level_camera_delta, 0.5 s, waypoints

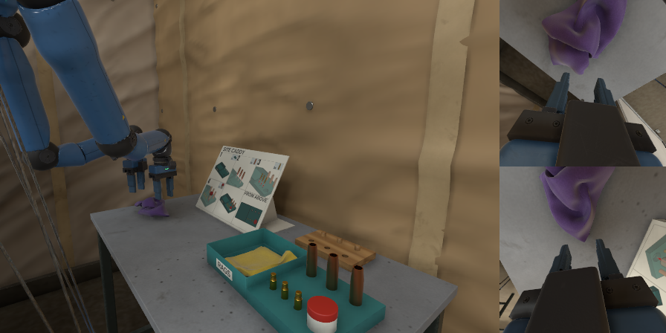R -338 308 1061, 0 100 0, 62 0 78, 44. L -470 297 1124, 0 100 0, -27 0 -96, 44. Base. Camera 399, 0 18 98, 100 0 0

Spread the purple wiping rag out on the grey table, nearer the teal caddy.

R503577498500499500503 L496582500500498500500 B500500500
